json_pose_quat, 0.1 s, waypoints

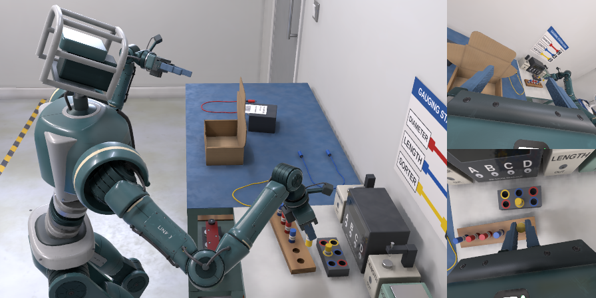R 528 -405 113, 39 -8 -92, -19 -98 0, 16. L 425 287 325, 71 -68 -19, -57 -71 42, 110. Base. Camera -139 -1263 1003, 36 78 -51, 91 -41 2
{"right": {"position": [0.528, -0.405, 0.113], "rotation": [0.021, 0.975, -0.094, 0.202], "gripper": 0.016}, "left": {"position": [0.425, 0.287, 0.325], "rotation": [0.361, 0.760, -0.122, 0.526], "gripper": 0.110}, "base": [0.000, 0.000, 0.000]}

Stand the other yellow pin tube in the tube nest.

{"right": {"position": [0.596, -0.394, 0.126], "rotation": [0.020, 0.974, -0.097, 0.202], "gripper": 0.000}, "left": {"position": [0.426, 0.287, 0.324], "rotation": [0.362, 0.760, -0.122, 0.526]}, "base": [-0.001, 0.000, 0.000]}
